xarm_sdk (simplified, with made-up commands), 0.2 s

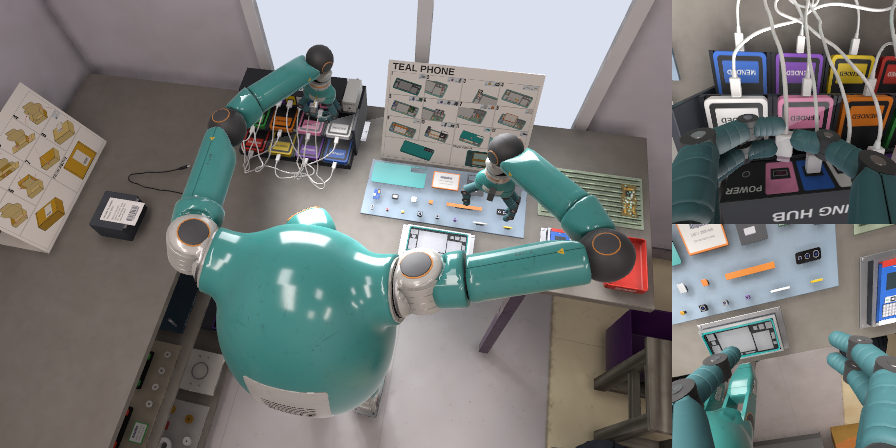R 329 -371 193, -1 0 -100, -19 -98 0, 85, tips 0 -51 146, 12 50 147, -12 50 147. L 588 124 144, -1 12 -99, 5 99 12, 7, tips 0 14 128, 12 -7 130, -12 -13 131. Base. Camera -357 -240 1348, 44 18 -88, 21 -97 -9
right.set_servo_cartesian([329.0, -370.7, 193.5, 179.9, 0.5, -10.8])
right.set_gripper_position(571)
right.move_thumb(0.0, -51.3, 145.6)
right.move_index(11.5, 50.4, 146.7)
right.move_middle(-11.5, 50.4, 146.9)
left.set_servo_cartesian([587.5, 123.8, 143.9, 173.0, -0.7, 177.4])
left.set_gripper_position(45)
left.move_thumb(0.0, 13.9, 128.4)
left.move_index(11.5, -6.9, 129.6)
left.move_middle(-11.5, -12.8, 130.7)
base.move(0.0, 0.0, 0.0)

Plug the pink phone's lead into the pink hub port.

right.set_servo_cartesian([328.8, -370.6, 193.6, 180.0, 0.5, -10.8])
right.set_gripper_position(565)
right.move_thumb(0.0, -51.2, 145.0)
right.move_index(11.5, 50.1, 146.8)
right.move_middle(-11.5, 50.1, 147.0)
left.set_servo_cartesian([596.4, 123.0, 141.9, 173.0, -0.2, 176.9])
left.set_gripper_position(0)
left.move_thumb(0.0, 2.9, 121.3)
left.move_index(11.5, 2.1, 124.2)
left.move_middle(-11.5, -2.8, 124.6)
base.move(0.1, 0.0, 0.0)
